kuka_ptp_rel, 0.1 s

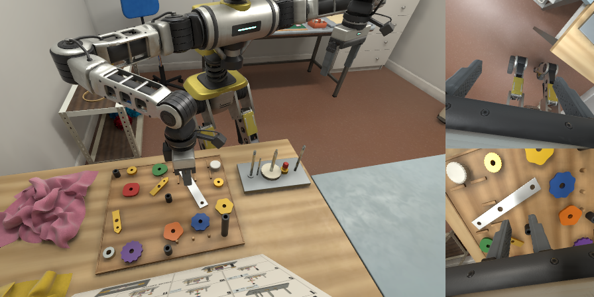R joints 99 78 -103 109 -90 84 -35, 386 -378 100, 0 0 -100, 92 -40 0, 28. L joints 111 49 -87 116 111 -101 69, 362 178 256, 0 0 -100, 0 -100 0, 110. Torso joints 355. Base. Camera 741 -510 571, -59 40 -71, 54 84 2

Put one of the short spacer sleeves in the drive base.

R: PTP_REL {A1 -1.34, A2 1.68, A3 -0.46, A4 -1.22, A5 -0.69, A6 -1.62, A7 -2.78}
